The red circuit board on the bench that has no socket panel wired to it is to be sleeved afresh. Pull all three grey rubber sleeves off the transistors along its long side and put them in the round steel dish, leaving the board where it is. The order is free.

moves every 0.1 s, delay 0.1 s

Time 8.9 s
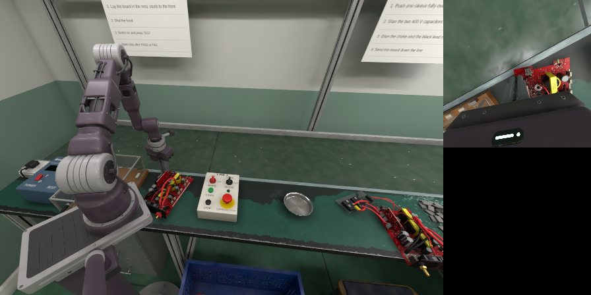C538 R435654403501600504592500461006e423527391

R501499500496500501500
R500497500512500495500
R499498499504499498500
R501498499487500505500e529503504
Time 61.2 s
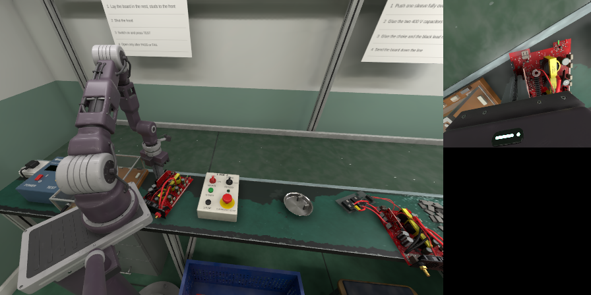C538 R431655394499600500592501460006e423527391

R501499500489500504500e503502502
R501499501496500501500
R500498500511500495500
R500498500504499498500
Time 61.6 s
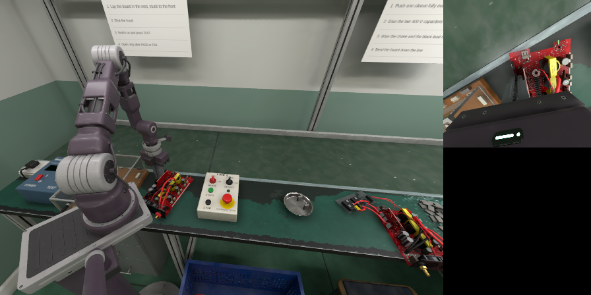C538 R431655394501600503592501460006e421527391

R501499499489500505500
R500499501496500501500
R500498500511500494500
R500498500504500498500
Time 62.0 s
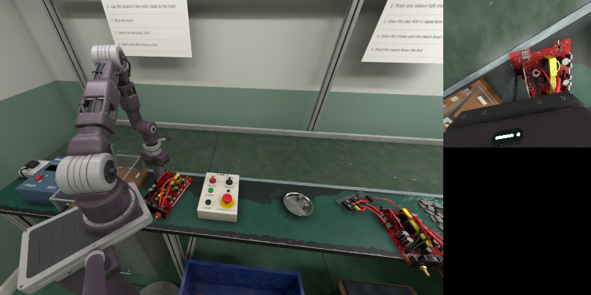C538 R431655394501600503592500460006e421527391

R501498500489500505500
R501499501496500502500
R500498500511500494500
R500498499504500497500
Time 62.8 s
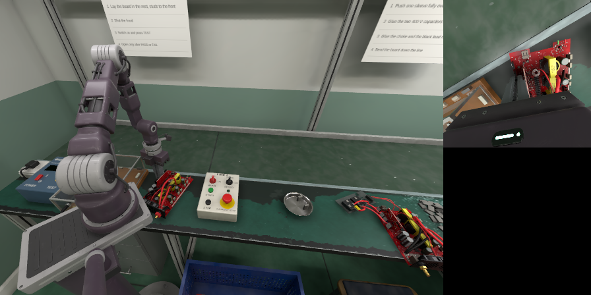C538 R431654394500600504592501460006e422527390

R501498499488500505500
R500499501496500502500
R501498500512500494500
R500498499504500497500
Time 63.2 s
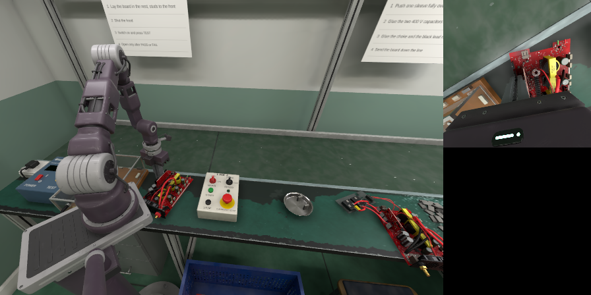C538 R431654394501600504592501460006e422526390

R500498499486499505500
R501499501489499504500
R501498500503500498500
R501498499508500496500
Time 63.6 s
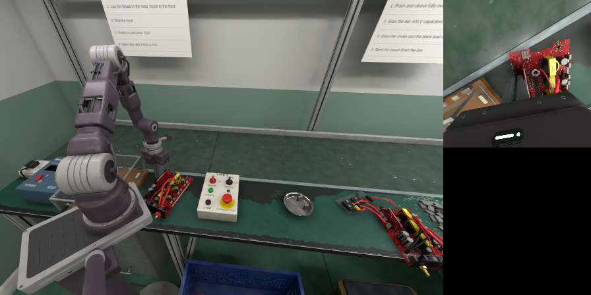C538 R431654394498600497592501460006e421527391

hold
hold
R500499500
hold
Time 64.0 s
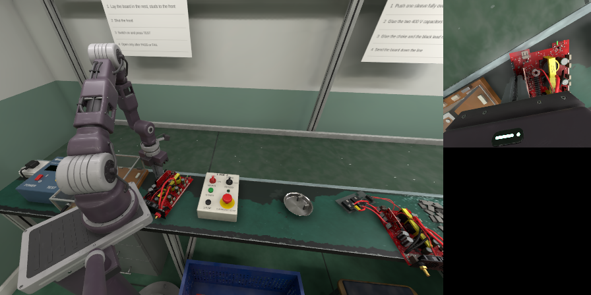C538 R431654394500600500592500460006e421526390

R500499500497500501500
R500499501491500504500
R500499501496500502500
R500499500512500495500
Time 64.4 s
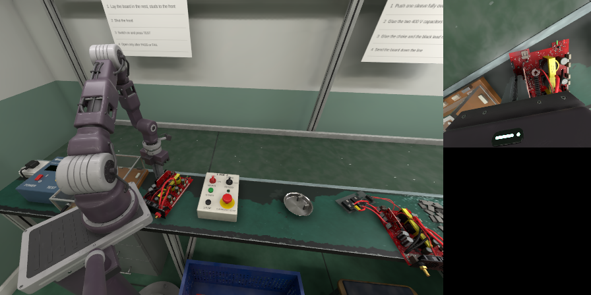C538 R431654394496600494592501460006e422527391

R500499499513500494500
R500498499494500502500
R500499500489499504500
R501498500506500497500
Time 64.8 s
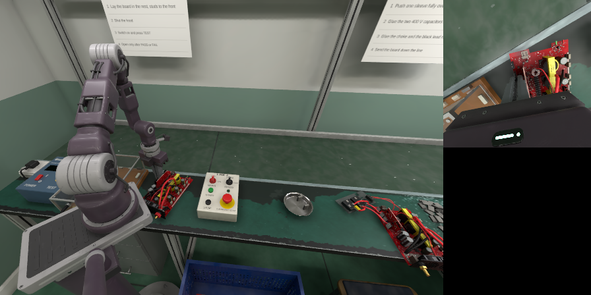C538 R431654394497600495592501460006e421527391

R501498499511500495500
R501498500494500502500
R501499501
R500499501506500497500
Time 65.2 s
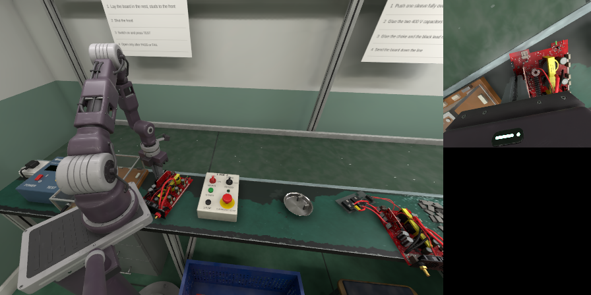C538 R431654394497600495592501460006e421527391

R500499499511500495500
R501498499493499502500e500500500
R501498500489499504500e499501501
R501498500507500496500e496497498
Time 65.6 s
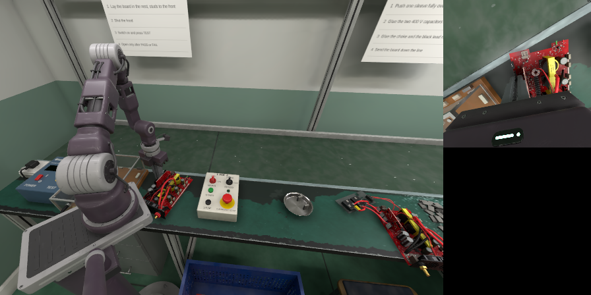C538 R431654394497600495592501460006e422526390

R500499499512500495500
R501498499493500502500
R501499501488500504500
R501498500507500497500
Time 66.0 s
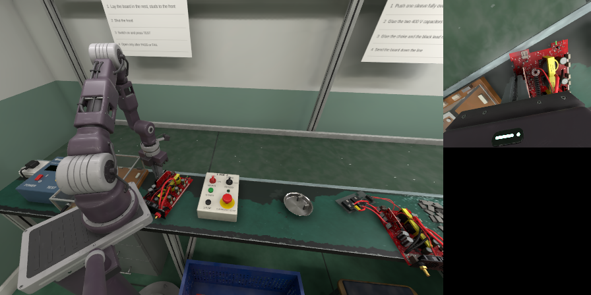C538 R431654394497600494592500460006e421527390

R500498499512500495500
R501498499494499502500
R500499502
R500498501507500497500
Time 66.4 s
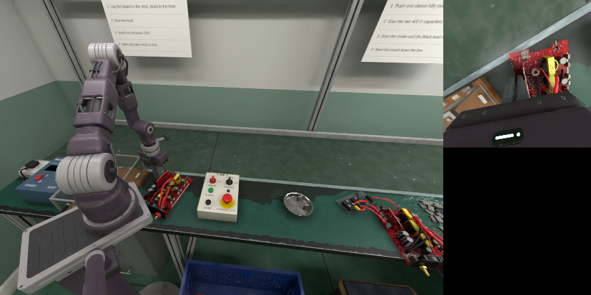C538 R431654394497600494592500460006e421527390

R500498499512500495500
R501498499494500502500
R501499501488500505500
R501498500507500497500
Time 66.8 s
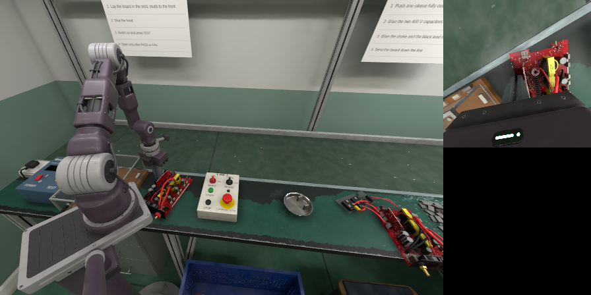C538 R431653394497600495592501460006e421527390

R501498499512500495500
R500498499493499502500
R500499501488500504500e498502501
R500498501507500496500e495497497
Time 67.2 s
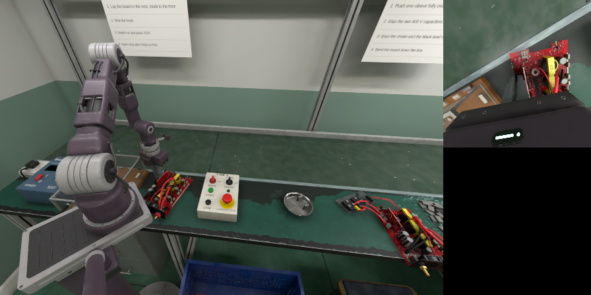C538 R431653394497600494592500460006e421526390

R500498499512500495500e497494496
R501498500493499502500
R501499500487500505500
R501498500506500497500
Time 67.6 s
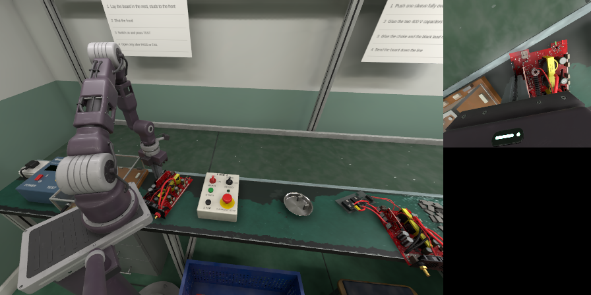C538 R431653394498600496592500460006e421526390

R501498499514500494500
R501498499496499501500
R501499501485500506500
R501498501502500499500
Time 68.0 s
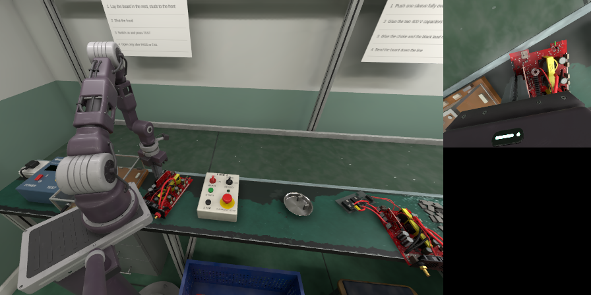C538 R431653394497600495592500460006e422526390

R500498499515500493500
R500498499502499499500
R501499500483499507500
R502498501495500502500
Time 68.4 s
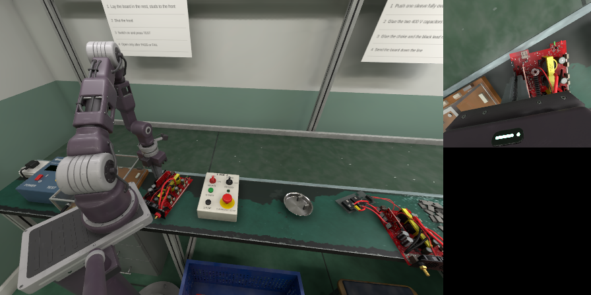C538 R431653394499600500592501460006e421525389

R501498499516500493500
R500498499508500496500
R501499500485500506500
R501498502485500506500
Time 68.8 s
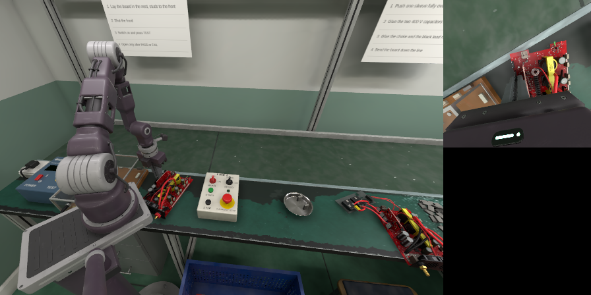C538 R431653394498600496592501460006e421526390

R501497501502499499500
R500498499509499496500
hold
R501499499501500499500
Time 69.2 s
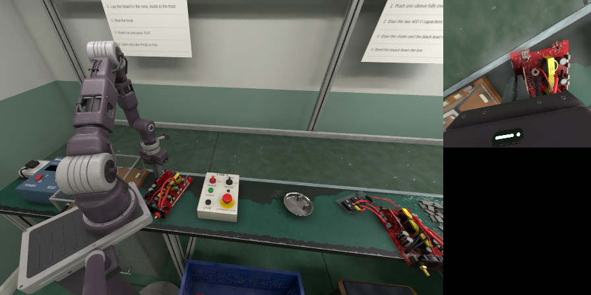C538 R431652394499600500592501460006e421525389

hold
hold
hold
hold
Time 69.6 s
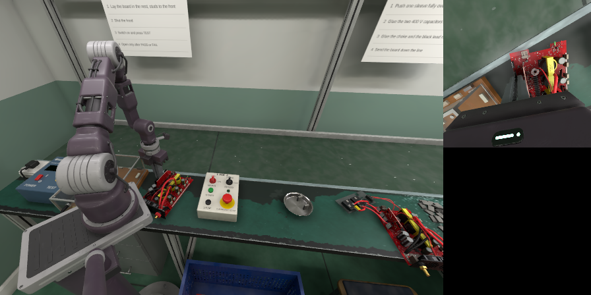C538 R431652394499600500592501460006e421525389

R500500500492500503500
R500500501488500505500
R499499501502500499500
R499499499521500492500
R500498499511500495500
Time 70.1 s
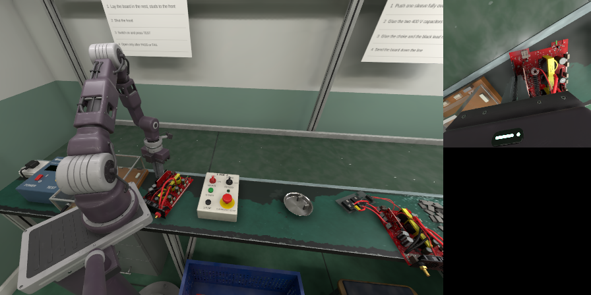C538 R431653394497600494591501460006e421526390

R501498500486500505500
R501498502485499506500
R500498500507499497500
R500499498519500492500
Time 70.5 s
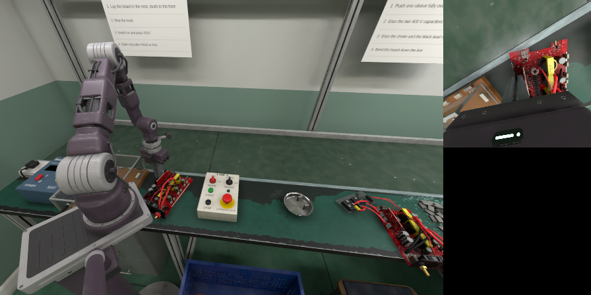C538 R431652394497600495592501460006e421525390

R501498499502500499500
R501499501481500508500e503505504
R502498502489500504500e499501500
R501499499514500493500e492496497
